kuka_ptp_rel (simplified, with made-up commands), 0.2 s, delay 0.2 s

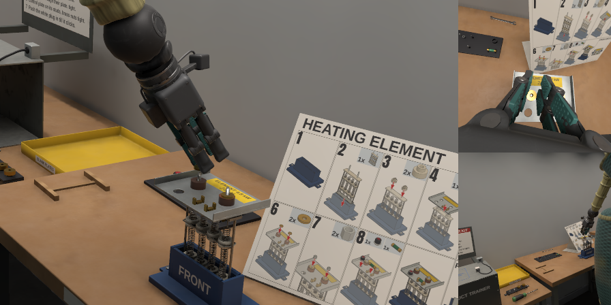R joints 158 4 -4 123 128 0 48, 729 -281 238, 56 -2 -83, -3 -100 0, 19. Torso joints 594. Camera 169 -1254 646, 49 80 -34, 86 -50 9

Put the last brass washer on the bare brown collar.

PTP_REL {A1 -0.47, A2 -0.59, A3 -0.35, A4 0.10, A5 0.14, A6 -0.84, A7 0.18}
GRIP(11.0)
